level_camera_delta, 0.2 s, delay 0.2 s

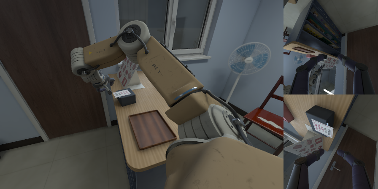R -207 309 615, -2 64 76, -79 45 -41, 34, tips 0 -26 146, 0 25 147. L -495 359 68, 32 59 74, -95 16 27, 38, tips 0 27 146, 0 -27 147. Base. Head -60 30. Camera 1346, 0 51 86, 100 0 0

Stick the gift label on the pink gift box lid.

R520536565501500500500t500499500i500500499 L500500501500500500499t500499499i500500499 B500500500 E501500
